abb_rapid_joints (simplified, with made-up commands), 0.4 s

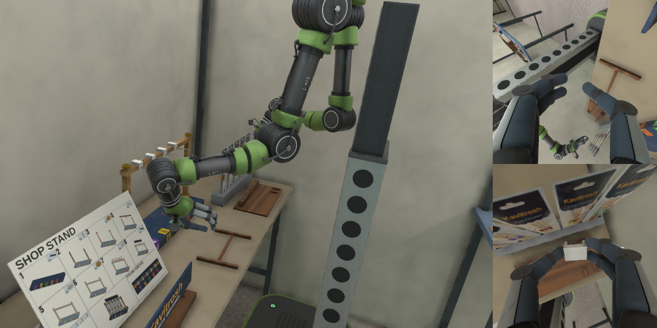R joints 31 -17 106 37 -83 60, 406 -339 221, 34 -21 -91, -23 -96 14, 28, tips 0 -22 145, 12 23 146, -12 23 146. L joints 47 6 78 19 -102 151, 279 404 216, -61 -51 -61, 74 -8 -66, 22, tips 0 20 145, 12 -19 147, -12 -19 146. Torso joints 823. Base. Camera -123 1290 794, 30 -88 -36, -93 -36 10
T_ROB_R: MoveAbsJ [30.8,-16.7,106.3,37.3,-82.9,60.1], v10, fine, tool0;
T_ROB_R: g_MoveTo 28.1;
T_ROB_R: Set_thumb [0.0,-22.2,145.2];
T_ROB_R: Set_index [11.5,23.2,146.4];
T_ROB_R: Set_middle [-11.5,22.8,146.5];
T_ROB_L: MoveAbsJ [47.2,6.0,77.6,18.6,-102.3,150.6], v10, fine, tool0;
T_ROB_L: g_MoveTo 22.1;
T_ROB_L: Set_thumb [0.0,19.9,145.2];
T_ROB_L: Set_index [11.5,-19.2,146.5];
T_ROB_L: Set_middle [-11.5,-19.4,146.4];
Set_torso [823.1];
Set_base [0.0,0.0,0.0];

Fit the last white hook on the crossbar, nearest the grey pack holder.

T_ROB_R: MoveAbsJ [28.2,-17.5,113.4,33.8,-95.2,37.7], v150, fine, tool0;
T_ROB_R: g_MoveTo 13.7;
T_ROB_R: Set_thumb [0.0,-14.3,143.1];
T_ROB_R: Set_index [11.5,17.7,144.4];
T_ROB_R: Set_middle [-11.5,16.3,144.6];
T_ROB_L: g_MoveTo 21.8;
T_ROB_L: Set_thumb [0.0,20.2,145.3];
T_ROB_L: Set_index [11.5,-19.0,146.6];
T_ROB_L: Set_middle [-11.5,-19.5,146.4];
